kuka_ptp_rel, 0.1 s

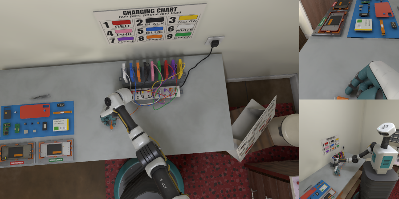R joints 40 7 47 48 -93 -35, 496 -148 843, -55 32 -77, 68 71 -18, 7, tips 15 31 125, 15 63 125, 6 44 74, -10 40 66, -21 39 59. Torso joints 430. Base. Camera 295 -275 2091, 14 -10 -99, -64 -77 -1

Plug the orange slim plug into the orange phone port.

PTP_REL {A1 1.85, A2 -0.42, A3 -3.64, A4 -1.40, A5 0.22, A6 -1.43}
GRIP(7.1)
